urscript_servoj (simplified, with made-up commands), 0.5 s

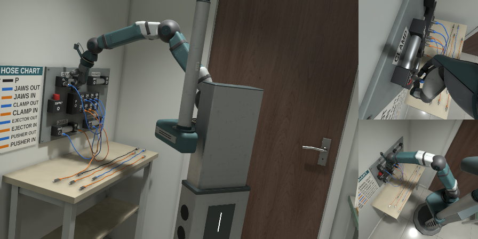R joints -46 33 80 44 118, 513 497 379, 1 77 -63, 43 -58 -70, 6, tips 17 32 106, 18 63 108, 7 42 71. Torso joints 746. Base. Camera -1212 879 602, 85 -50 -18, -48 -86 15
servoj([-0.7977, 0.5786, 1.4038, 0.7723, 2.0527])
rq_move(239)
set_thumb([0.017, 0.032, 0.106])
set_index([0.018, 0.063, 0.108])
set_middle([0.007, 0.042, 0.071])
set_torso([0.746])
set_base([0.000, 0.000, 0.0000])

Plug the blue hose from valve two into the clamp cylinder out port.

servoj([-0.7984, 0.5408, 1.4696, 0.7445, 2.0533])
rq_move(238)
set_thumb([0.018, 0.031, 0.106])
set_index([0.017, 0.063, 0.108])
set_middle([0.007, 0.043, 0.074])
set_base([0.000, 0.000, 0.0005])
